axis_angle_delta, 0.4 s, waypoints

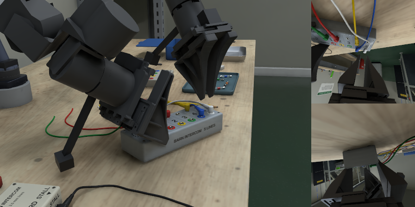R 415 -148 32, 43 70 -57, -85 53 1, 65. L 485 -48 75, 48 -34 -81, 57 82 0, 18. Camera 608 -634 272, -33 88 -34, 94 33 -4

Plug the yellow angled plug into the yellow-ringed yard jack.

right position: 0.0 0.0 0.0; rotation: 0.78 0.63 0.04 0.1; gripper: 5.5
left position: -3.1 -0.5 0.0; rotation: -0.07 -0.03 1.00 11.5
